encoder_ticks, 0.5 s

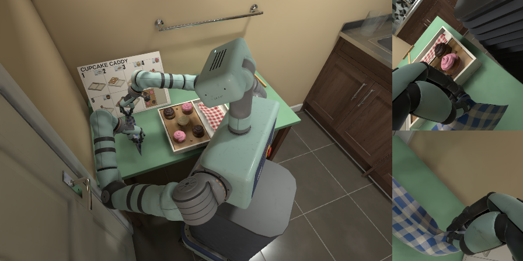R joints 63 34 -36 83 86 -84 22, 599 -77 924, -1 1 -100, 67 75 0, 0, tips 12 37 103, 17 47 105, 4 46 104. L joints 64 26 -35 83 138 -128 -25, 461 42 926, 0 0 -100, 66 75 0, 0, tips 14 -37 103, 19 -50 106, 4 -48 105. Torso joints 228. Base. Camera -17 429 1717, 27 -56 -78, -89 -45 2
2768,2435,1636,2992,3025,1087,2295,0,12,37,103,17,47,105,4,46,104,2777,2344,1650,2988,3618,589,1762,0,14,-37,103,19,-50,106,4,-48,105,228,0,0,2048

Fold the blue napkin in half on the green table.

2837,2384,1632,2873,3026,1095,2251,0,15,48,98,17,38,101,4,42,103,2827,2360,1651,2893,3662,554,1720,0,14,-48,98,17,-37,101,4,-43,102,228,0,0,2048
